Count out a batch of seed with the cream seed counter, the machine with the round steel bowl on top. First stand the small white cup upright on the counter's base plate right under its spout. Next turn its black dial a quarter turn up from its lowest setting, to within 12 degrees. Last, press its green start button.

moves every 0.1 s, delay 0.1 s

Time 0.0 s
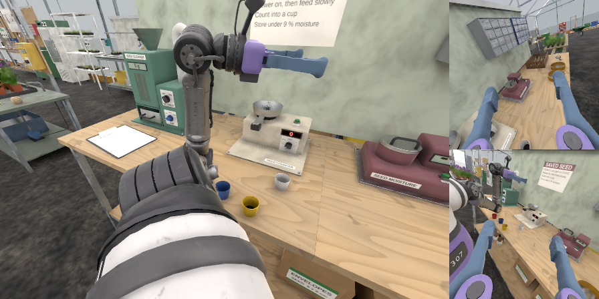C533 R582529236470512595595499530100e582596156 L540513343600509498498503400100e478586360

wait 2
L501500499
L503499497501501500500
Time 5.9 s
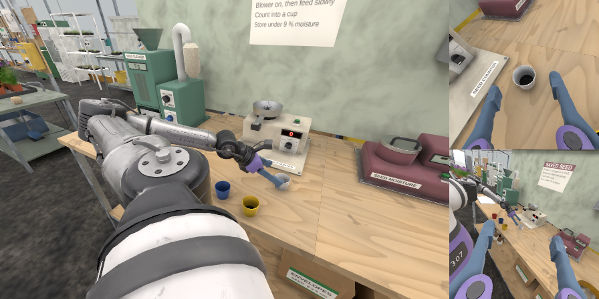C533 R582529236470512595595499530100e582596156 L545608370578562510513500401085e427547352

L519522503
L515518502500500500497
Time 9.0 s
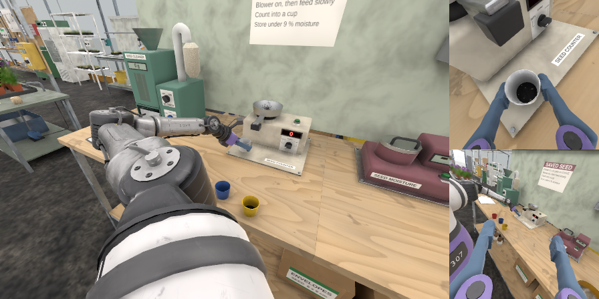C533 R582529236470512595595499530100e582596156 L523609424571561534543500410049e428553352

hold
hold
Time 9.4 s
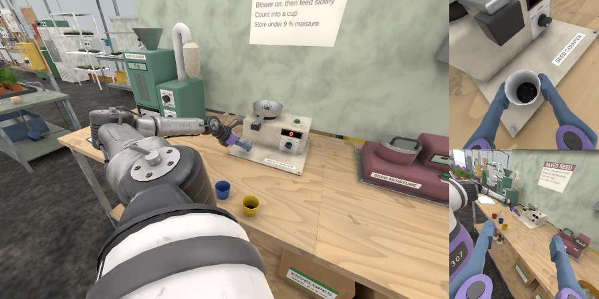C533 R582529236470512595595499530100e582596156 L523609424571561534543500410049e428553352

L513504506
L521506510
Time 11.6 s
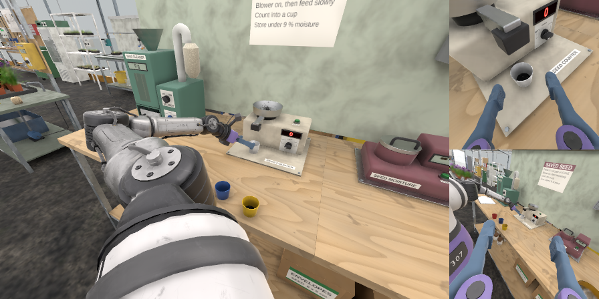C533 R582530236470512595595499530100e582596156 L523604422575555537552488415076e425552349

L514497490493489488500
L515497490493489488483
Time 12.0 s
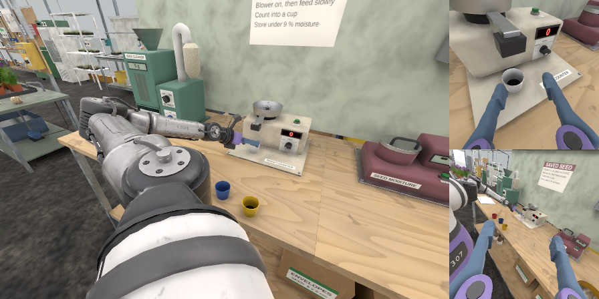C533 R582529236470512595595499530100e582596156 L528602418577545545561468427059e427543351

L514499492493491489500
L514499492494490488496
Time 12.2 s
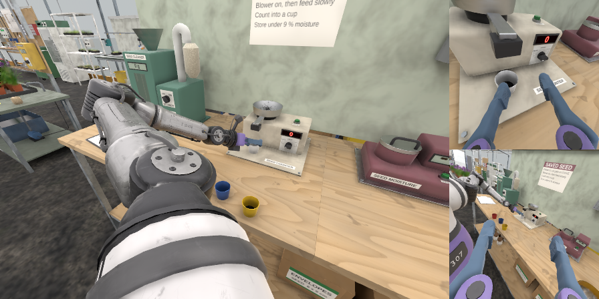C533 R582530236470512595595499530100e582596156 L532602415578540548563457435054e432534356

L515498493493489487500
L515499494492489487500
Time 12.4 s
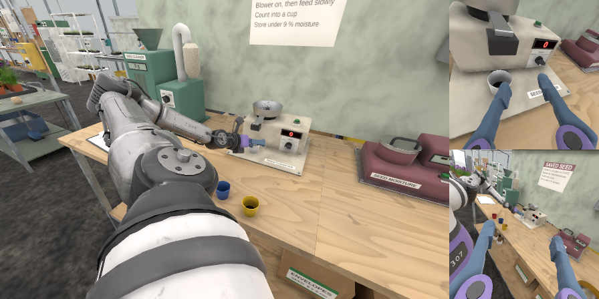C533 R582530236470512595595499530100e582596156 L535601414577537552563450441050e434534356

L515500496492489488500
L515501496492489488495
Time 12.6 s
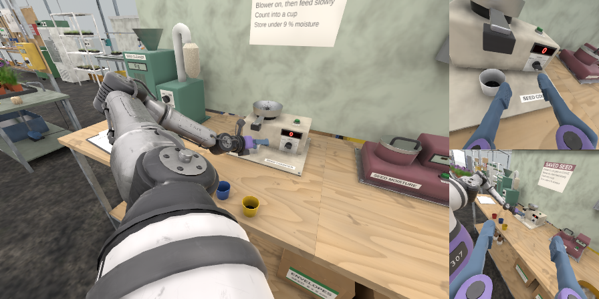C533 R582530236470512595595499530100e582596156 L538601412576532556562440449050e436535358

L515501497492489488500
L514501497492489489500
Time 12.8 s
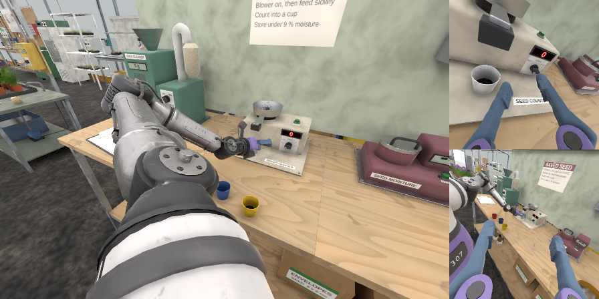C533 R582530236470512595595499530100e582596156 L542601412574529560560432459045e440536360

L514502498492490489500
L515502499492489488496
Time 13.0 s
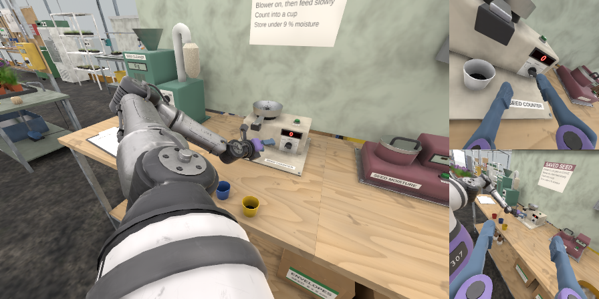C533 R582530236470512595595499530100e582596156 L545602411571526566556423471045e445539363

L515503500492489488500
L515503499492489489497
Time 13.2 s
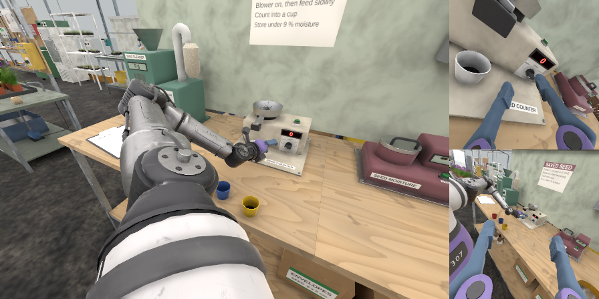C533 R582530236470512595595499530100e582596156 L548602411568524569552418478041e447540365

L515503500492489489500
L515503500491489488500
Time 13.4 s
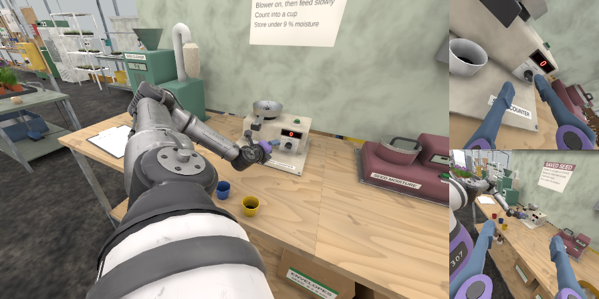C533 R582530236470512595595499530100e582596156 L551603411564523573546412487038e451542366

L515503500491489488500
L515503500492489488496
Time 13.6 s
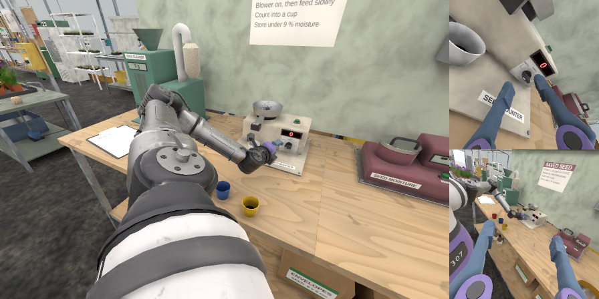C533 R582530236470512595595499530100e582596156 L554603411560523577539408497038e456544368

L515503500492489489500
L515503500491489489500
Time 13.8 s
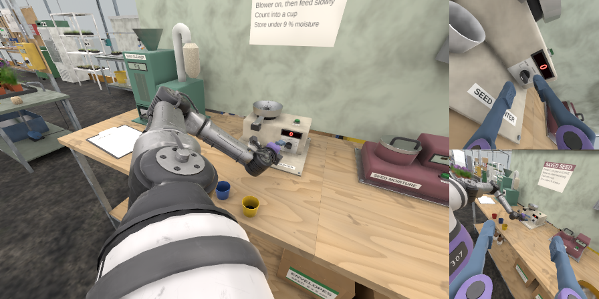C533 R582530236470512595595499530100e582596156 L558604411556522580530405506034e461546370

L513503500493490490500
L510503499495493492500
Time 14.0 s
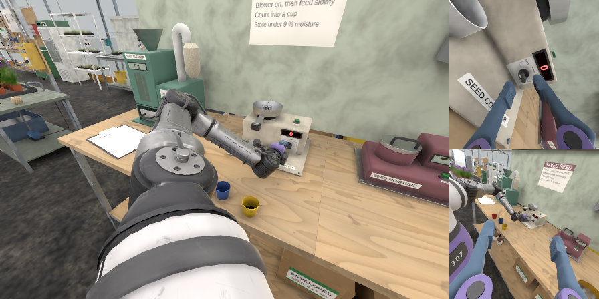C533 R582530236470512595595499530100e582596156 L561605411551523583521403514034e466548371

L506501500496495495500
hold
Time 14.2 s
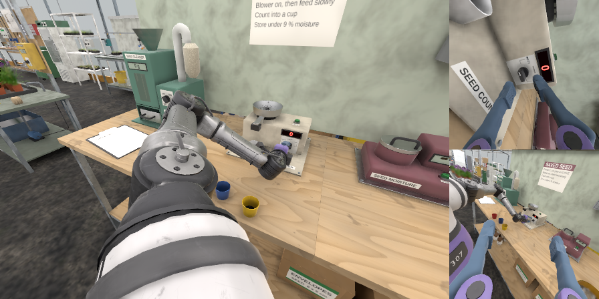C533 R582530236470512595595499530100e582596156 L564606410547524585513403520034e471549371

hold
L500501500
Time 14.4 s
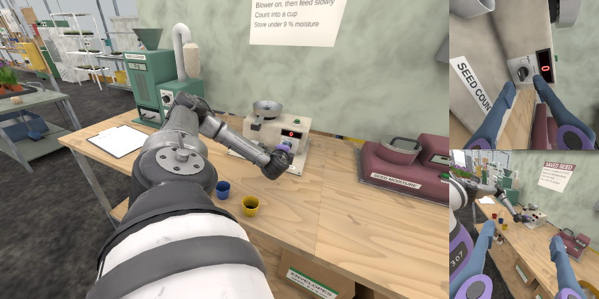C533 R582530236470512595595499530100e582596156 L564605411546524586511403521034e471549371

L503503504
L505506508
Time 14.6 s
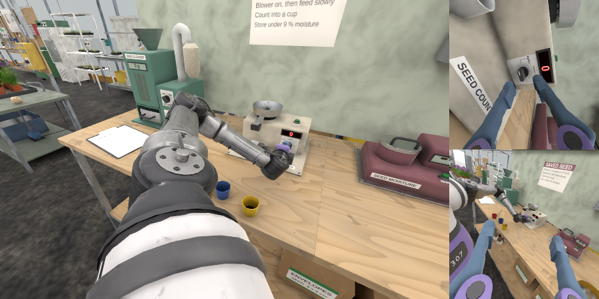C533 R582530236470512595595499530100e582596156 L564606411546524585512403521034e472550372

L508508513
L509508516500500500496
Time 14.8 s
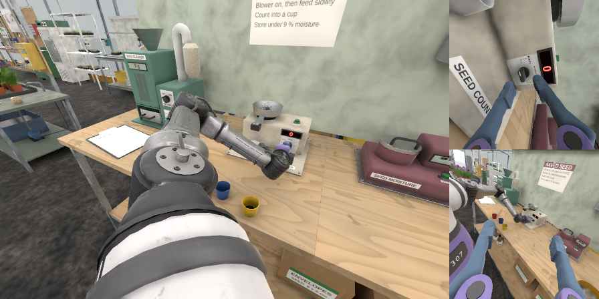C533 R582530236470512595595499530100e582596156 L565607412546524585512403521034e473550372

L508506515
L506505512500500500494
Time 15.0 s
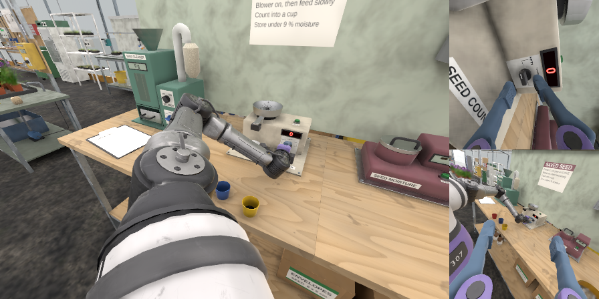C533 R582530236470512595595499530100e582596156 L567608416546524586512403521034e475551372

L505503509
L504502507500500500492
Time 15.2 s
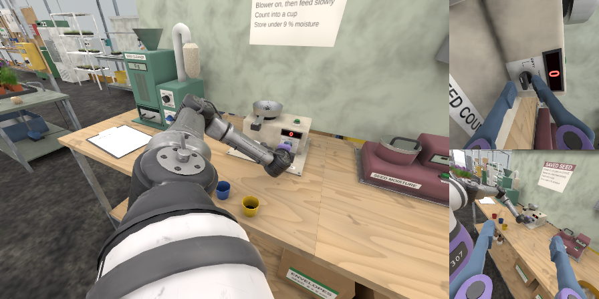C533 R582530236470512595595499530100e582596156 L569610419546524586511403521028e477552372

L502501505
L501500502500500500480
